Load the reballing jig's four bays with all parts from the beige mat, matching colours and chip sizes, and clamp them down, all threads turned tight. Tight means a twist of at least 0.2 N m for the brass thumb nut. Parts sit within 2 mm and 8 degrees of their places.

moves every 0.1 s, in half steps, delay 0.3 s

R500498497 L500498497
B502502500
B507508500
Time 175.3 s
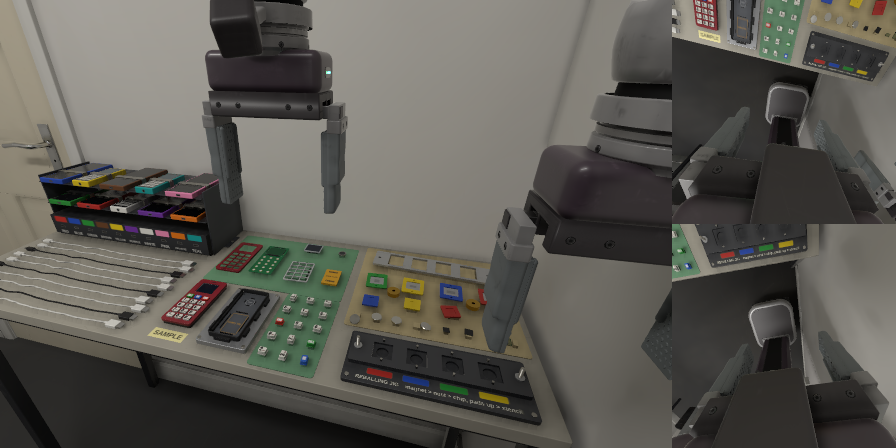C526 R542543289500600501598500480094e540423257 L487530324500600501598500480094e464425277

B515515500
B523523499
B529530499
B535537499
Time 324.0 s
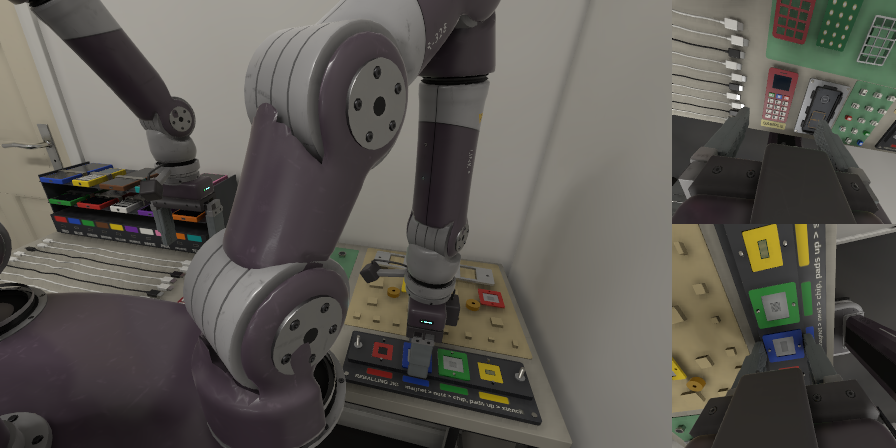C526 R536605343502600500476501403055e523480332 L434576382500600501598500479094e409466342

R510478553
R514488579
R517496599501502501500
R517500610501504501500
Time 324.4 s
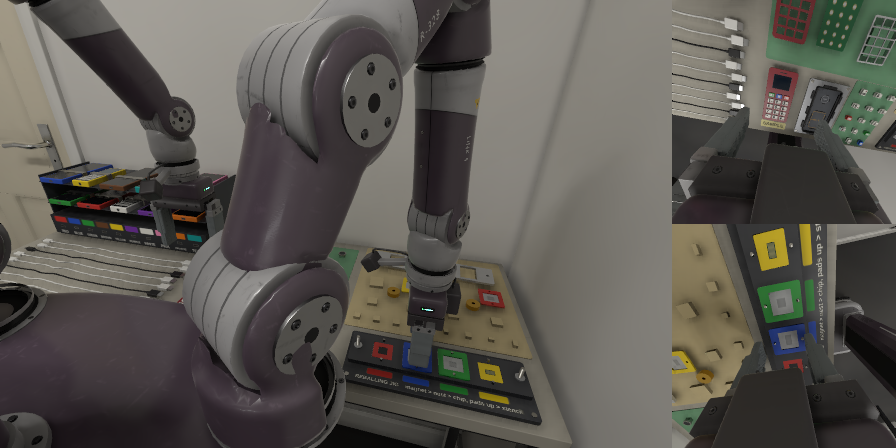C526 R536601345502600500476501403059e520477330 L434576382500600501598500479094e409466342

R520500615
R519500614503502500500
R517500604503504500500
R515502589
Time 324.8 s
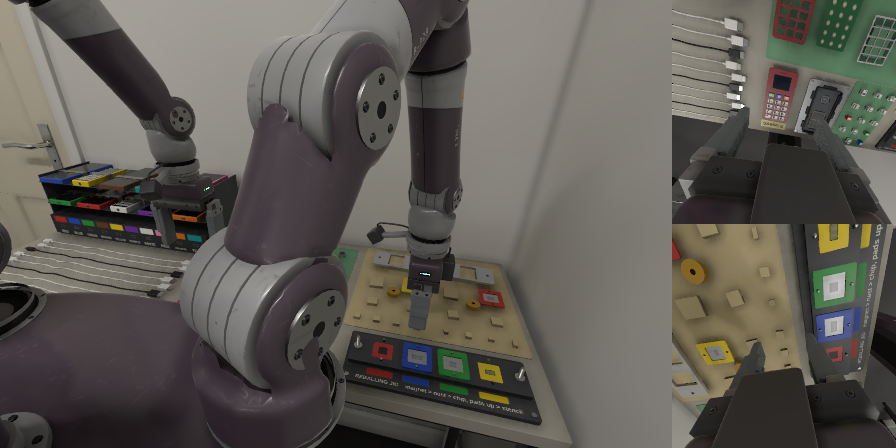C526 R540599365501600500474500403059e519481339 L434576382500600501598500479094e409466342

R510510565
R505518541
R503518520
R502514504
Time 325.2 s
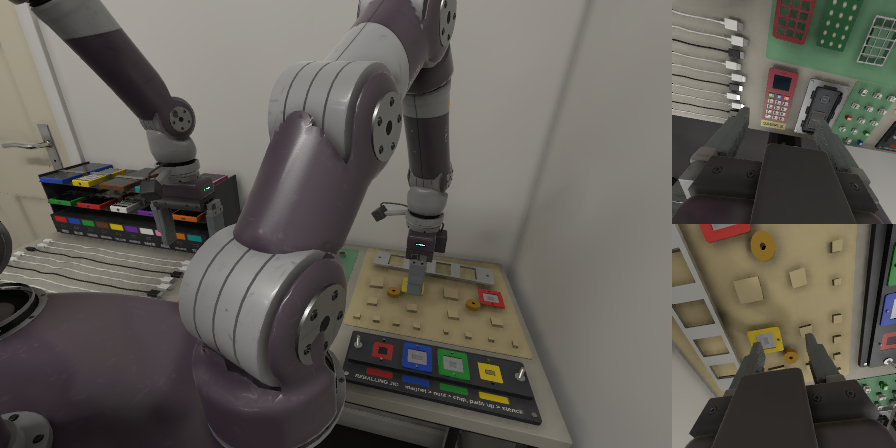C526 R543599387501600500472500404059e519488349 L434576382500600501598500479094e409466342

R500508497
hold
hold
hold
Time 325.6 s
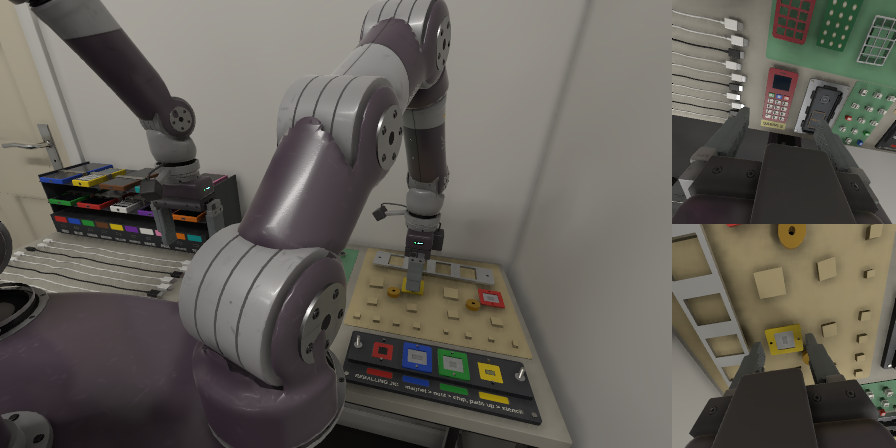C526 R545603393501600501472501404059e520493353 L434576382500600501598500479094e409466342

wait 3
R499502499
R499504499
R499508499
R499510499
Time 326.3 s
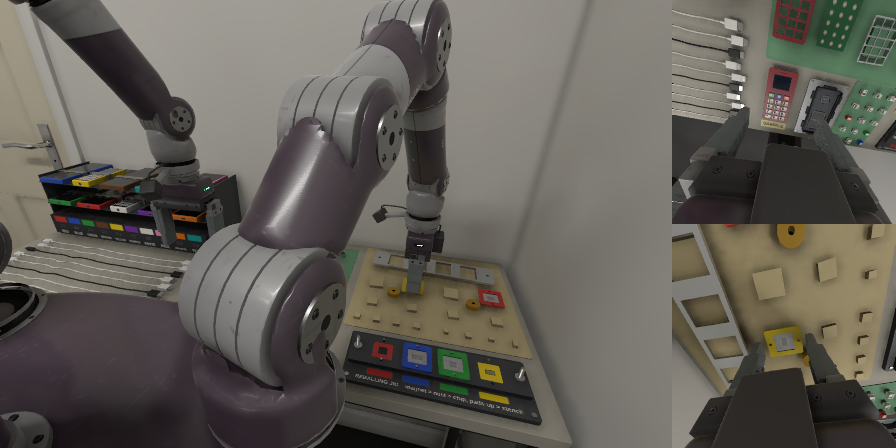C526 R545604393501600501472501404059e521493354 L434576382500600501598500479094e409466342

R499508499
R499506499
hold
hold
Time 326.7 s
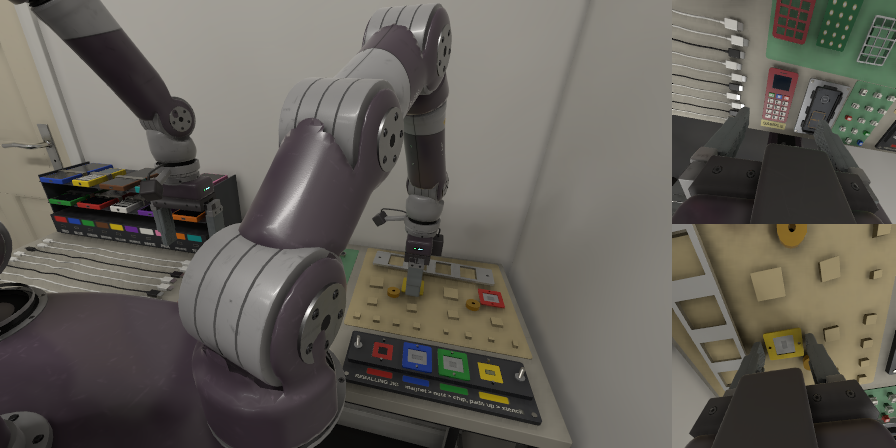C526 R545606393501600501472501404059e521495354 L434576382500600501598500479094e409466342

R499498499500500500488
hold
hold
hold
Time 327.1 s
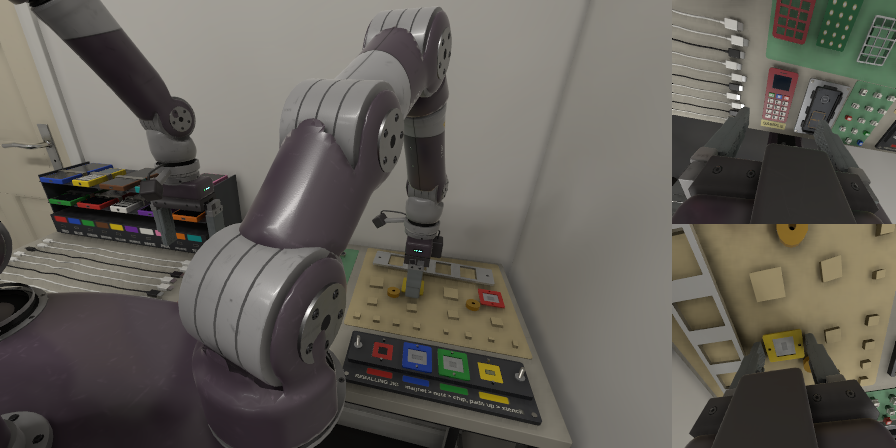C526 R545607393501600501472501404057e521495355 L434576382500600501598500479094e409466342

R499498499500500500495
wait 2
R499484499
R500470494
R505456474
R513452452
R522462427
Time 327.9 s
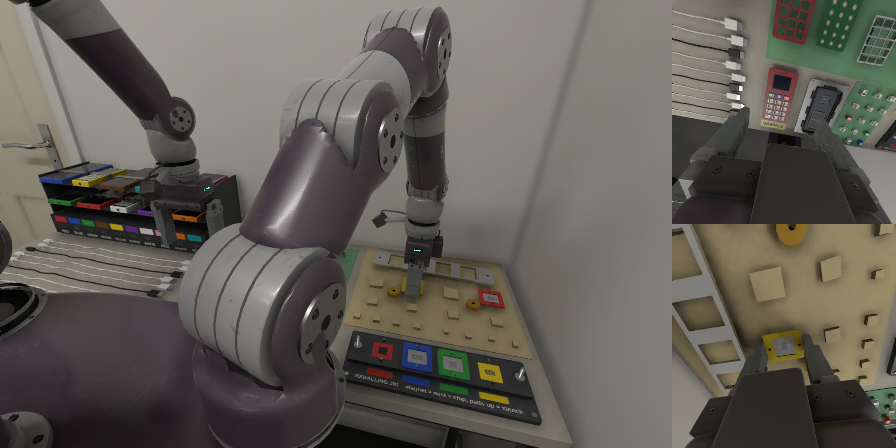C526 R545606393501600501472501404051e521495354 L434576382500600501598500479094e409466342

R528478406500498500500
R535490387
R537496379497496500500
R537498373497496500500
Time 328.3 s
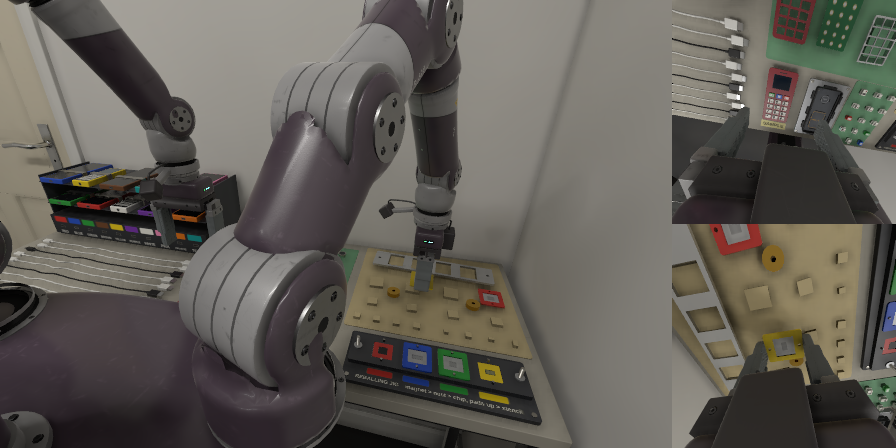C526 R547598384501600502472502404051e521487346 L433576382500600501598500479094e409466342

R537498376
R533500386499498499500
R527502402
R519512427497498500500
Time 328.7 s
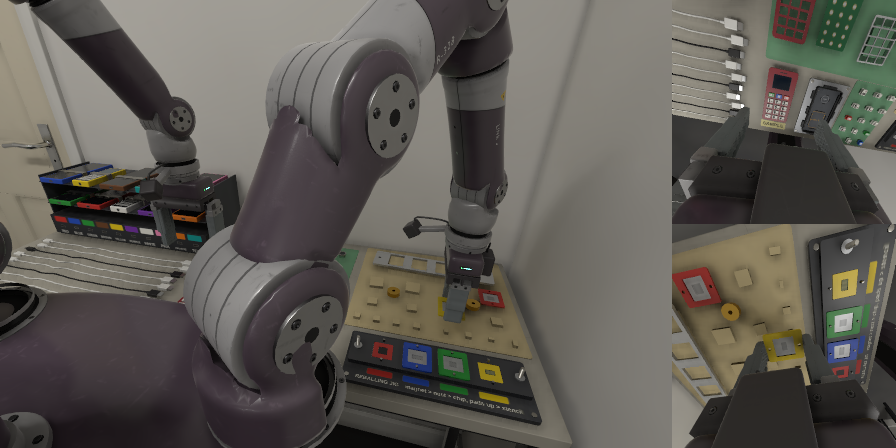C526 R556596359501600502475502403051e526481333 L434576382500600501598500479094e409466342

R513522452
R508528474
R501524490
R499512499
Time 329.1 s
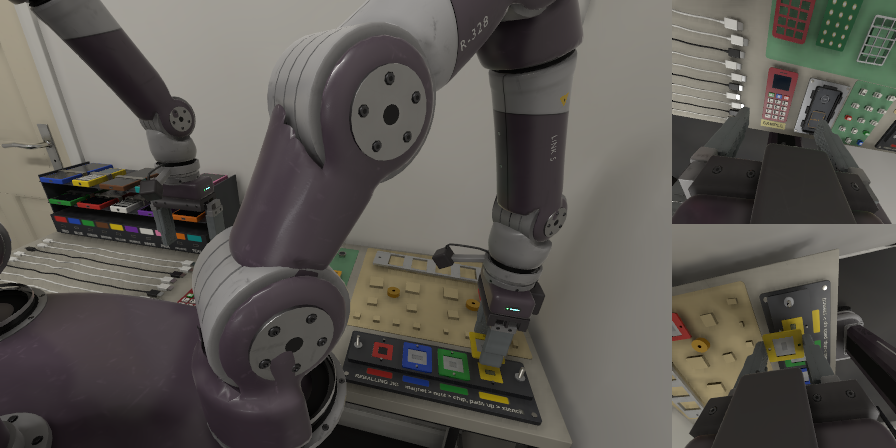C526 R562598339501600501476502403051e531480322 L434576382500600501598500479094e409466342

R497502500
hold
hold
hold
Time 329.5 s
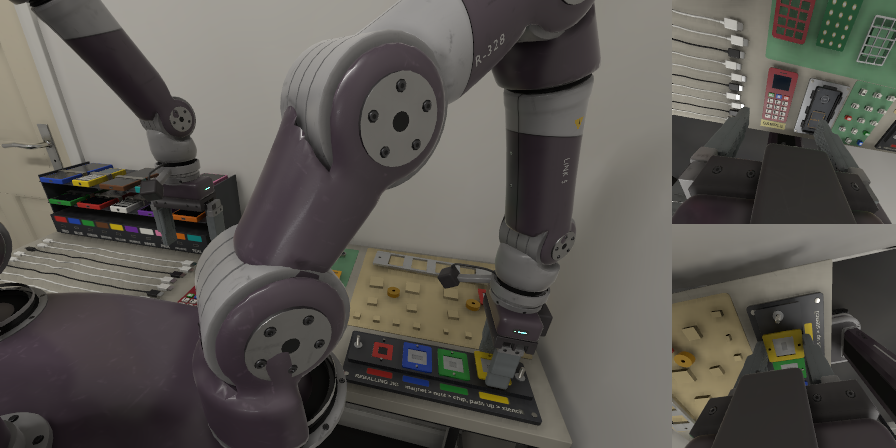C526 R563603336500600500476501403051e535483322 L434576382500600501598500479094e409466342

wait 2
R499500499
R499502499500498497500
R499502499
R499504499
R499504499
R499504499
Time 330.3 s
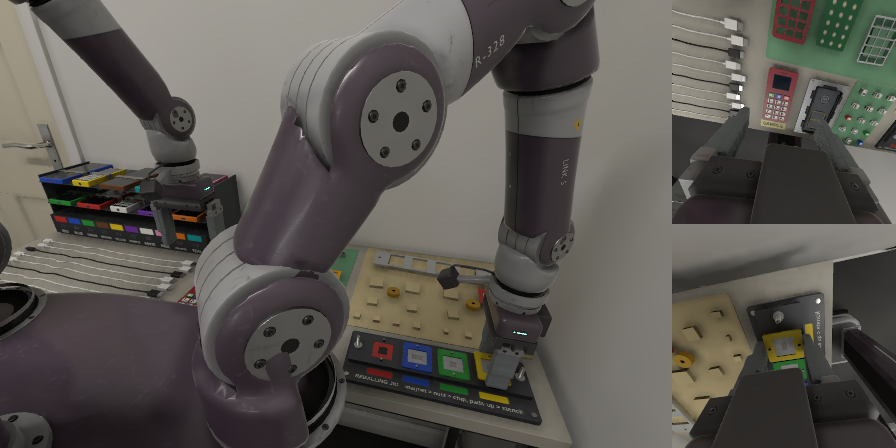C526 R563603336501600500476501403051e535483322 L434576382500600501598500479094e409466342

R499504499
R499504499
R499502499
hold
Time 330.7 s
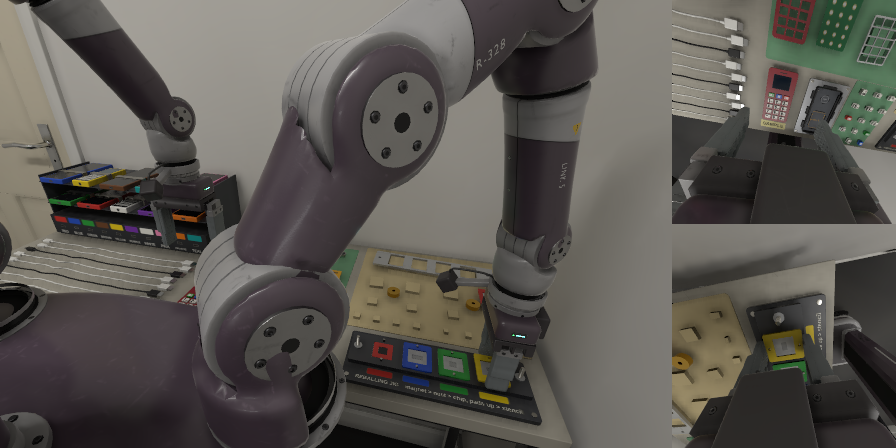C526 R563604336502600500477501403051e535484323 L434576382500600501598500479094e409466342

hold
R499498499500500500510
R499498499500500500504
hold
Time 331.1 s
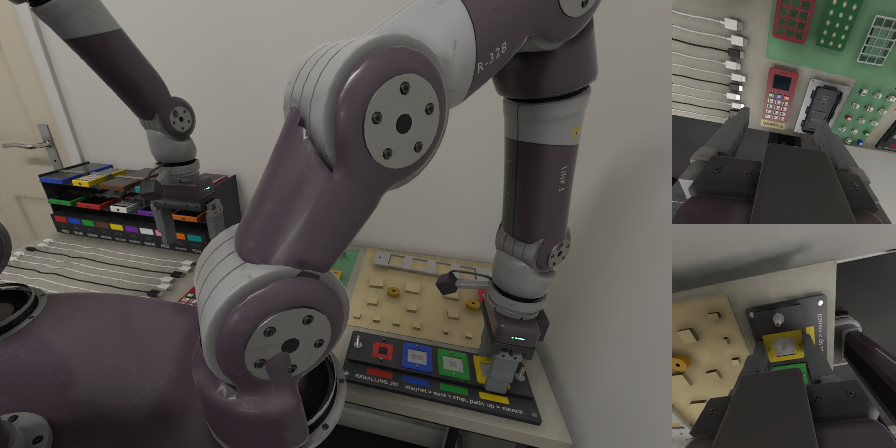C526 R563605336502600500477501403051e536485323 L434576382500600501598500479094e409466342

hold
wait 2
R497488500
R499476501
R503464514
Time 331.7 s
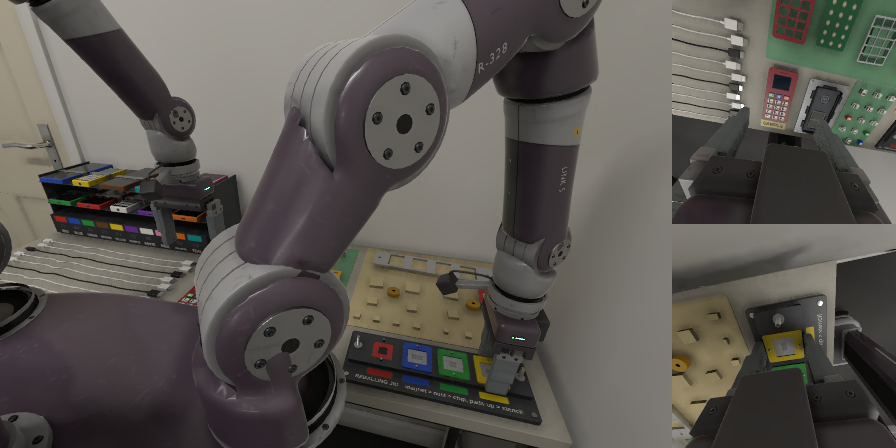C526 R563605336501600500477501403055e536485323 L434576382500600501598500479094e409466342

R512460531500500500504
R524468556500502500500
R532482577
R541492594
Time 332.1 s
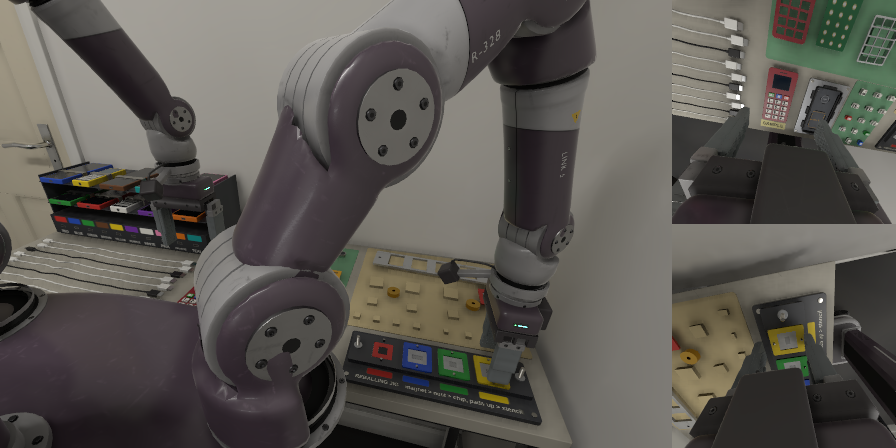C526 R564600338502600500477501403055e534482322 L434576382500600501598500479094e409466342

R544498602501502501500
R546500606
R544498605
R540500595
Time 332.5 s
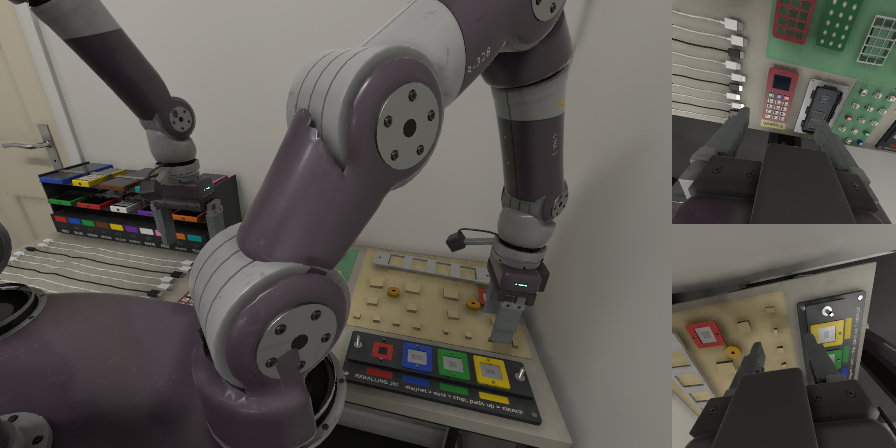C526 R571597355501600500476500403059e534484329 L434576382500600501598500479094e409466342

R533506581
R524518559501502499500
R515528536
R508528515
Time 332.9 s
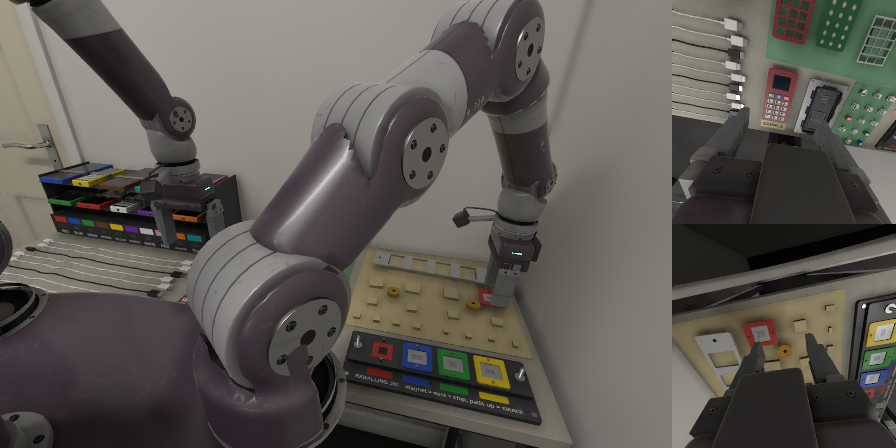C526 R580597376500600500475500403059e538495340 L434576382500600501598500479094e409466342

R502522504
R499514499
hold
R497498497
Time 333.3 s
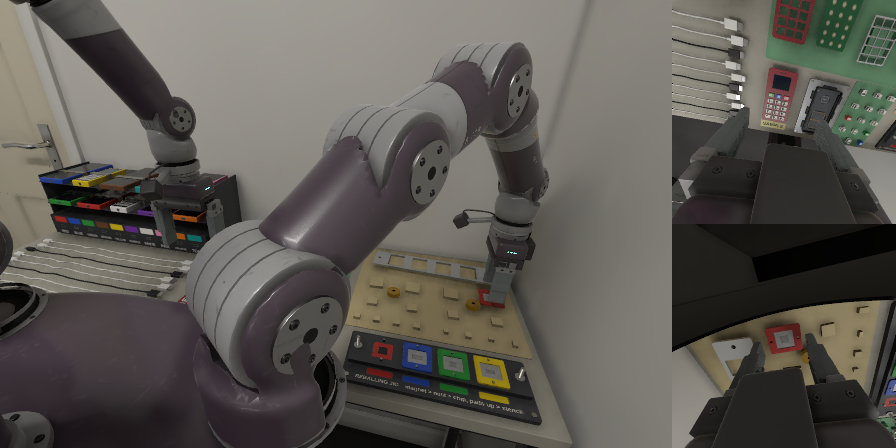C526 R584603383500600500474500403059e541505346 L434576382500600501598500479094e409466342

hold
hold
hold
hold
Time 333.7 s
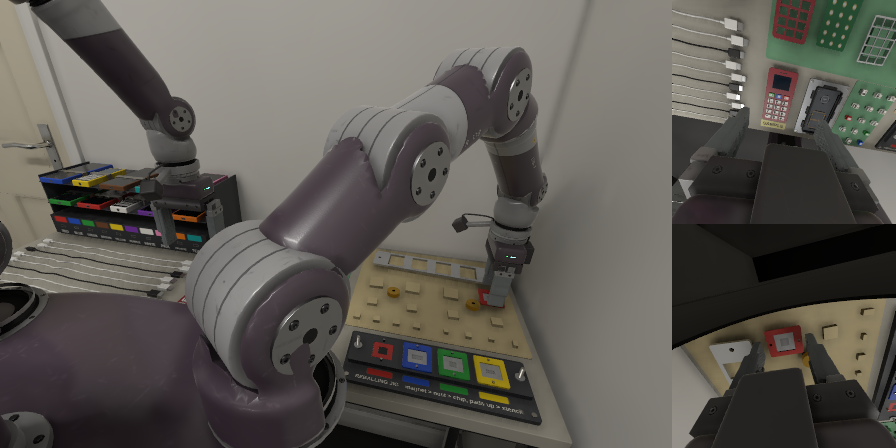C526 R584604383501600500474501403059e541505346 L434576382500600501598500479094e409466342

hold
R499500499
R499504499
R499506499
R499508499
R499508499
R499506499
hold
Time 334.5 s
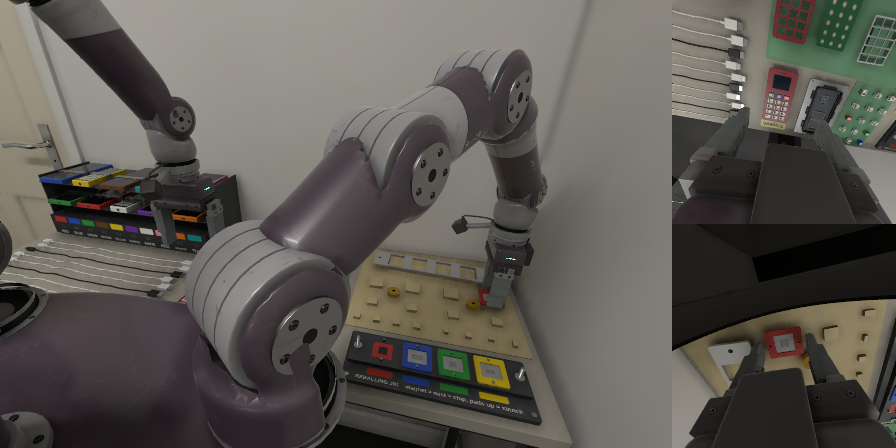C526 R584605383501600500474501403059e541506346 L434576382500600501598500479094e409466342

hold
R497498497501500499488
hold
hold
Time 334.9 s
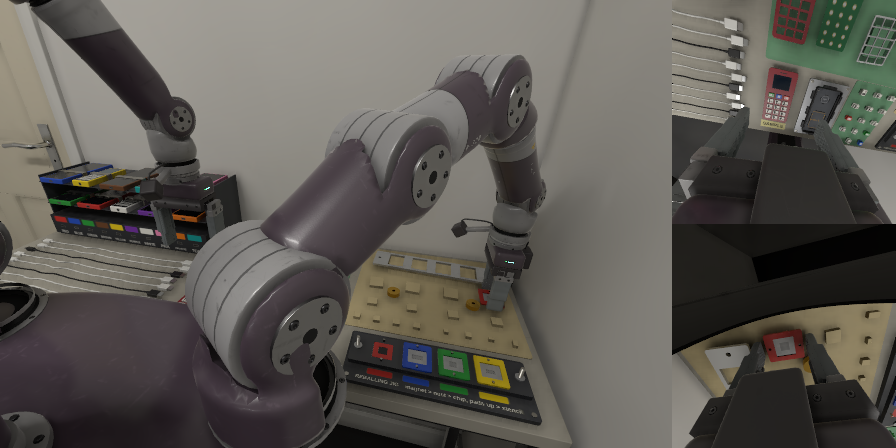C526 R584607383501600500474500403059e542507347 L434576382500600501598500479094e409466342

hold
R499498499500500500496
hold
hold
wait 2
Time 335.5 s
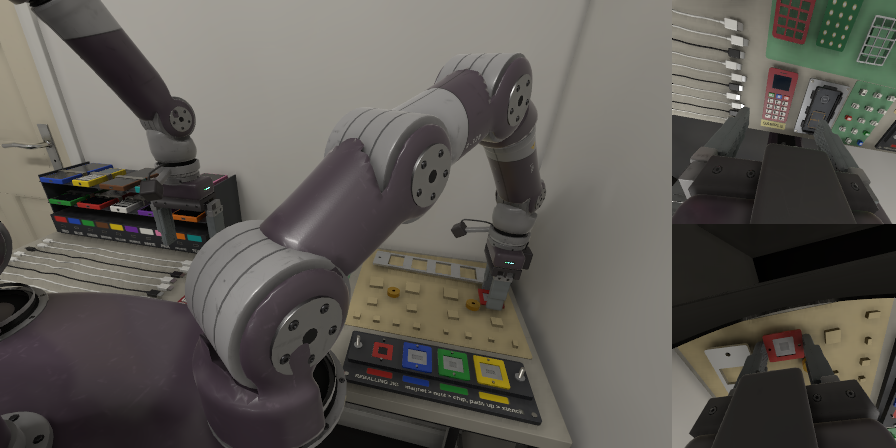C526 R584607383501600501474501403051e542506346 L434576382500600501598500479094e409466342

R497486500
R494472497
R484460491
R470454482
R450460472
R432472461
R418486450
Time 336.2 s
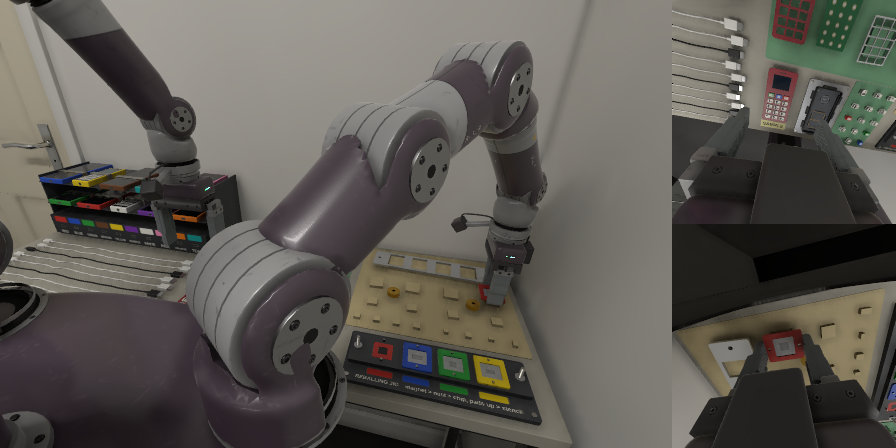C526 R582602382501600501474501403051e540502345 L434576382500600501598500479094e409466342

R408494443
R398498439499498501500
R393498438e453450477
R393496435e453456477
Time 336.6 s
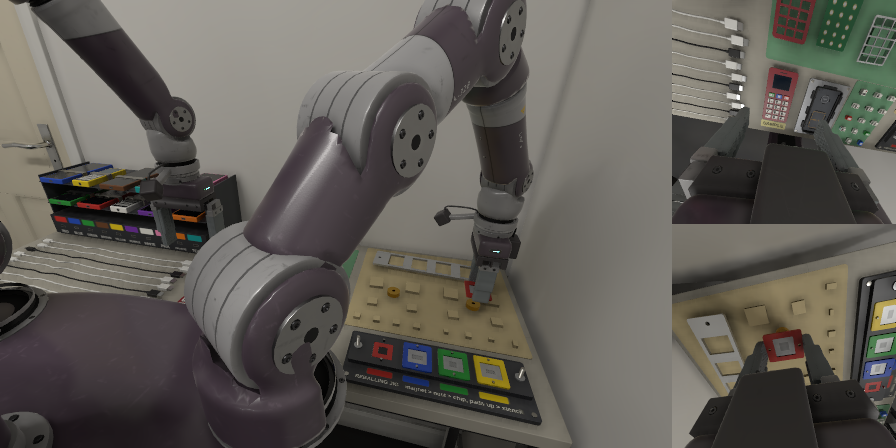C526 R570597375502600501474502403051e532490340 L434576382500600501598500479094e409466342

R393498435e453462477
R398500439499498501500e454470479
R406498445e457476481
R419500451e464482485
